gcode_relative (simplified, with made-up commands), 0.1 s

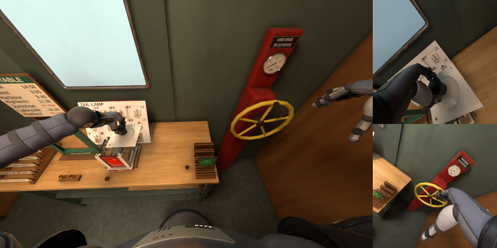R 330 -400 532, 0 0 -100, 100 0 0, 96, tips 15 -12 123, 21 106 124, 4 106 125, -13 107 122, -28 104 102. L 528 309 279, 0 0 -100, -100 1 0, 33, tips 15 -24 124, 24 -72 125, 6 -72 125, -11 -43 56, -22 -42 51. Base. Camera 128 -3 770, 65 -3 -76, -5 -100 0

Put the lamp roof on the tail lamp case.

T2 G91 G1 X-8.9 Y19.1 Z-1.9 A0.0 B0.0 C0.0 S18.7
